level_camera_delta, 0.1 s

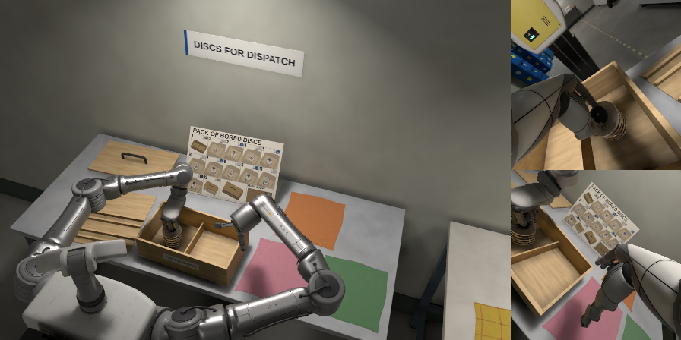R -22 1307 1075, 0 100 0, 3 0 100, 104, tips 9 -10 133, 25 112 135, 6 113 135, -11 113 131. L -300 1433 1208, -1 100 2, 30 -1 95, 20, tips 14 -25 134, 16 -73 135, 7 -49 68, -11 -46 61. Base. Camera 1539, 1 68 73, 100 -2 0

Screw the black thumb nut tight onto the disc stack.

R500500500 L501499500500540501485t500492498i501509498m500500500r500500500 B500500500
